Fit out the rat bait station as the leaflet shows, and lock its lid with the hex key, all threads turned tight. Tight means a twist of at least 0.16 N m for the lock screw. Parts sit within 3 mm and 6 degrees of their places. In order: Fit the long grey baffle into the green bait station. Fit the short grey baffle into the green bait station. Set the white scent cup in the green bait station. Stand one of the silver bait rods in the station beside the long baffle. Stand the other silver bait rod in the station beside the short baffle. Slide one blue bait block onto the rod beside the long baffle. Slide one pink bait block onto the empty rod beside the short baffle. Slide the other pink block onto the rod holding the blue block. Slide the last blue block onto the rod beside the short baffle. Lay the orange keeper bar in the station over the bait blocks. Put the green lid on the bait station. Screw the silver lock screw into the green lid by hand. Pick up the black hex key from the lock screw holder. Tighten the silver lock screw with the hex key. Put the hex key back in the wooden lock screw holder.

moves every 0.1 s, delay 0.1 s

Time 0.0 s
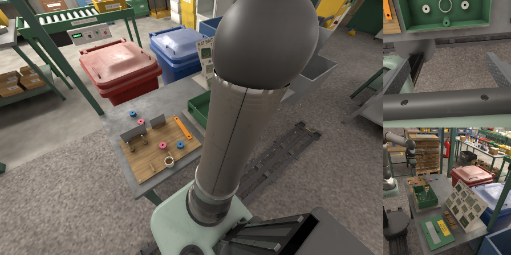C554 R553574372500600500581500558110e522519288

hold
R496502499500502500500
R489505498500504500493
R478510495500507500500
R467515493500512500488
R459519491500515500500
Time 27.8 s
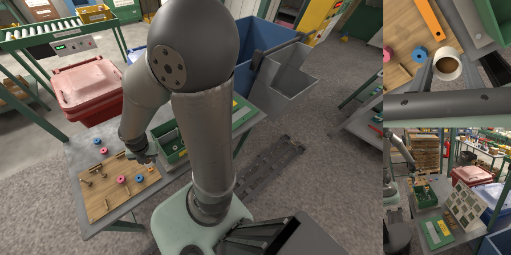C554 R457651313499600499598501517039e504520288

R534489538500497499500
R536496538500497500500
R537503538501497500500
R537510537501497499500
R536515535500497499500
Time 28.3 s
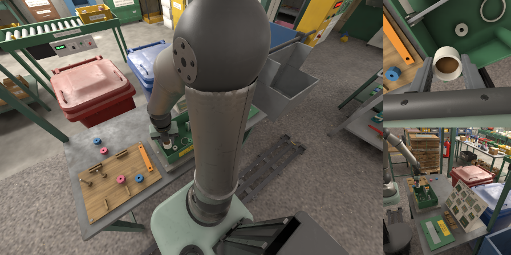C554 R477648334499600499597501523039e511519287

R535518534500497500500e508508534
R532518531
R525514523501498500500
R515509514
R507504507
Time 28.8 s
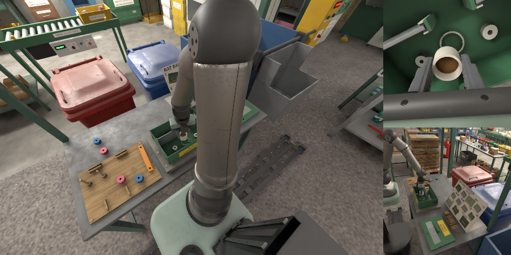C554 R493657349499600499596501527039e514523303

R502501503500500499500
R500500500
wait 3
R499500500
hold
hold
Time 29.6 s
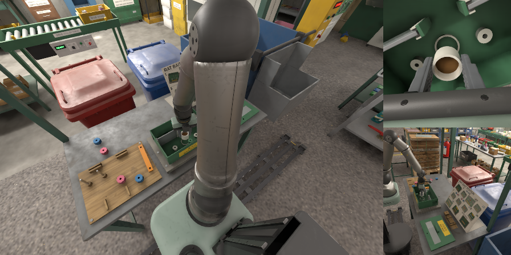C554 R494657350500600499596500527039e515523305

hold
R500505499501500500500
R500510499
R500517500502500500500
R500521500503500500500
R500518500
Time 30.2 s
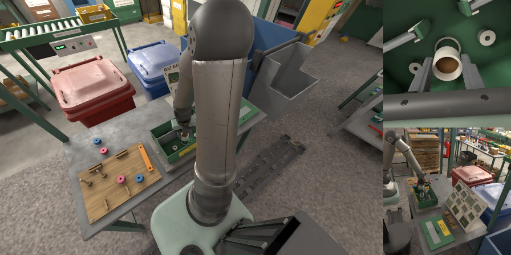C554 R494662350500600501596500527039e513525309

R500513500
R500510500
R500508500
R500505500
R500504500
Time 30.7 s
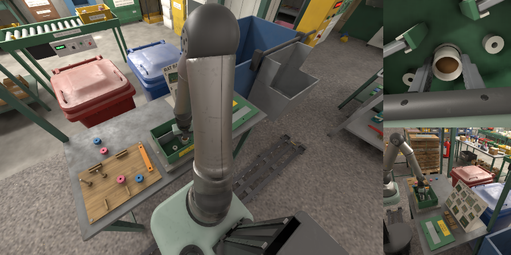C554 R494669350500600503596499527039e511528315

hold
hold
R500501500500500500513
hold
R500500500
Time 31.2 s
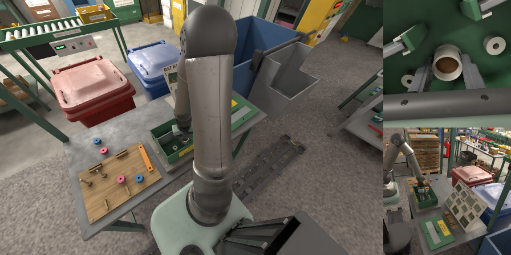C554 R494670350500600503596499527052e510528316

hold
R500499500
R500494500
R498487499
R492479496
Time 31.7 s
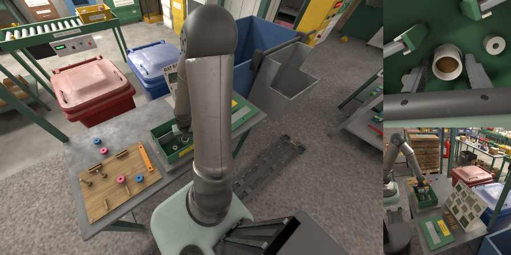C554 R494669350500600503596499527052e511528315

R484474493
R474473488
R464476483
R458479480
R456483480499500500500
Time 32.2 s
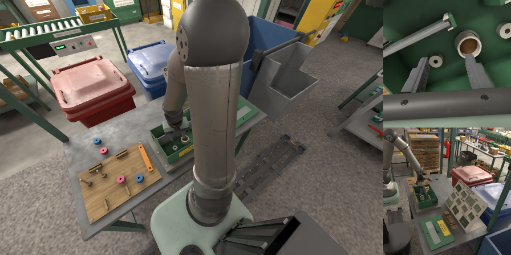C554 R483656345500600503596499527052e510522301

R455489479
R454495478
R453499478
R452501478499500501497
R452502478e481507510
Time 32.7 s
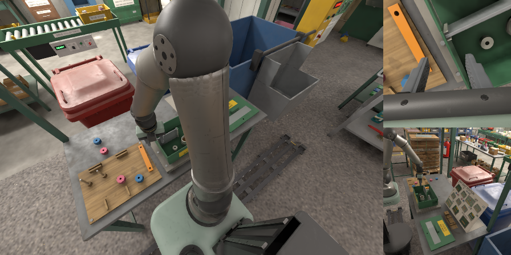C554 R458650333501600502596499527052e502522296

R453502478499500500497
R453502479
R452502478500500501497
R452502478
R452502478499500501497
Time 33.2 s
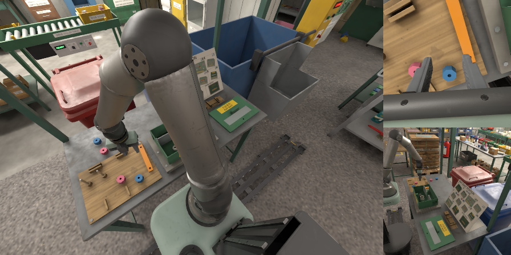C554 R431651321500600501596499527042e490526300

R453503478
R453503478
R455502478
R459502480500500500496
R469502486
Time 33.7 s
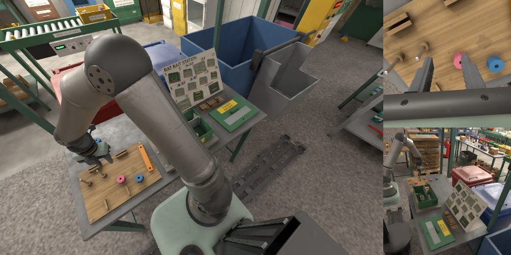C554 R405653308500600500596500527039e473534301

R479501491
R490500496
hold
hold
hold
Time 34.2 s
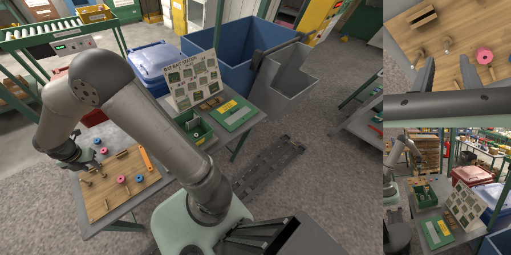C554 R395653304500600501596500527035e466538300

R500506500499499500496e499503506
R500513500499499500492e495506507
R500519501e492508505
R500521500e490509504
R500521501e490510504
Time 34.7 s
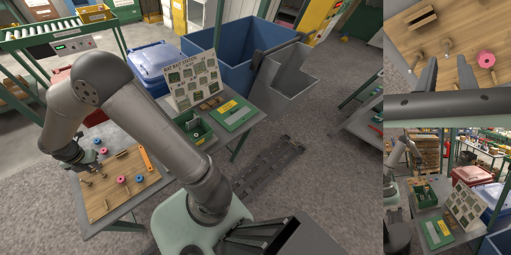C554 R395658304500600500596500528027e464540302

R500519501
R500515500
R500510500
hold
R500501500
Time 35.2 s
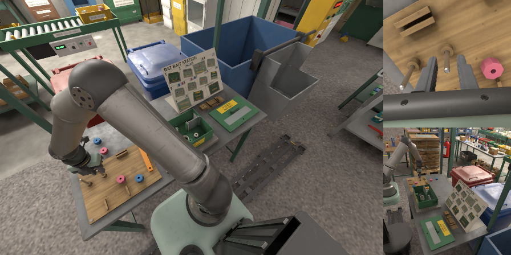C554 R395667304500600500596500528027e459545304

R500500500500500500472
hold
hold
hold
hold
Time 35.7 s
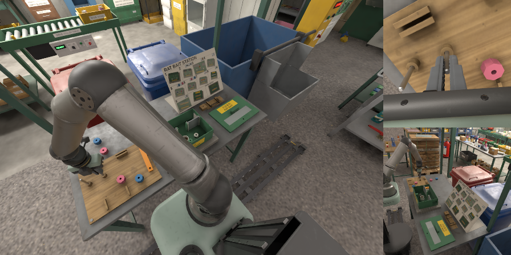C554 R395668304500600500596500528007e459545304

hold
R500495500
R500489500
R500482500
R501477501
R509475503
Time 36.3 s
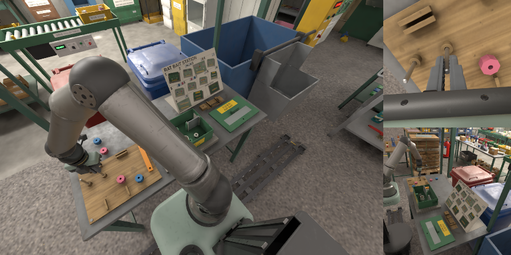C554 R395662304500600500596500528007e461543303

R518477507
R530481512
R540485516
R546486518
R547487519
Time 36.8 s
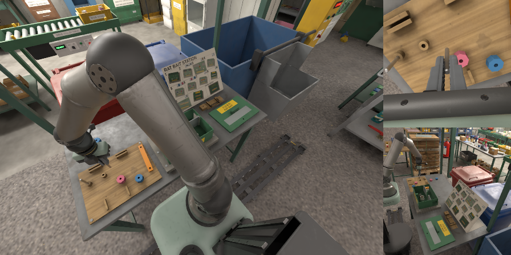C554 R410651310500600500596501528007e475533301

R547488519
R548488519
R547487519
R547487519
R547487519
